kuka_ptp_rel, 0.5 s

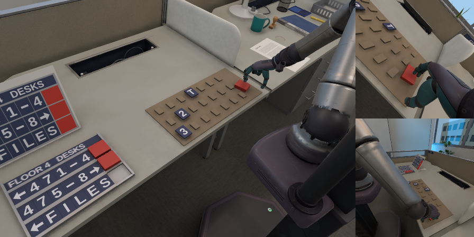R joints 52 44 16 103 52 30 -113, 491 -211 54, 0 0 -100, 89 45 0, 69, tips 15 5 124, 24 89 125, 7 89 125, -10 41 66, -22 39 60. Torso joints 629. Base. Camera -141 657 794, 56 -41 -72, -49 -86 10

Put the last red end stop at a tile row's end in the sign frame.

PTP_REL {A1 -5.81, A2 0.02, A3 -0.18, A4 -1.91, A5 0.28, A6 -2.50, A7 5.84}
GRIP(68.4)
